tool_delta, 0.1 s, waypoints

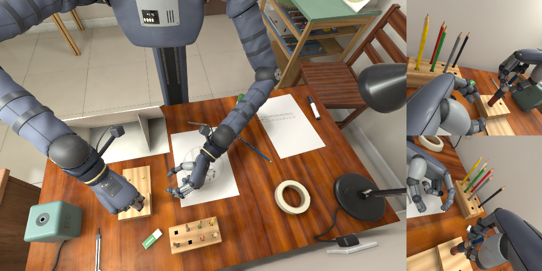R -184 582 131, -1 100 0, 79 0 -61, 12, tips 15 33 124, 23 60 125, 7 60 125, -11 43 56, -22 42 51. L -86 615 188, -90 43 -13, -14 0 99, 34, tips 15 -22 124, 24 -71 125, 6 -71 125, -10 -40 66, -21 -39 60. Base. Camera 708, 2 86 51, 100 -3 0

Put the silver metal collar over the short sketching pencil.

R499499502500500473488t501524491i498487496m499488495r500500500l500500500 L503491515500500500499t500500500i500500500m500501500r500500501l500500501 B500500500
